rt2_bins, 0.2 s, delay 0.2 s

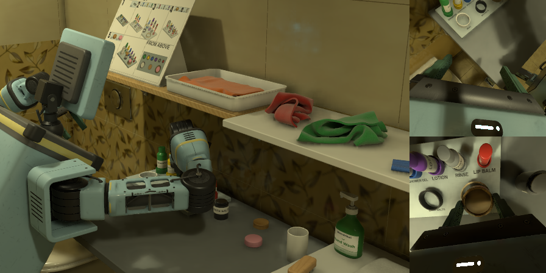R 561 -141 67, 18 3 -98, 13 -99 0, 67. L 354 257 206, 35 -51 -79, -82 -58 0, 110. Base. Camera -514 -1551 832, 60 74 -31, 78 -63 0

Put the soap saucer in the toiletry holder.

0 128 128 127 128 128 128 114 128 128 128 128 128 128 0 128 128 128
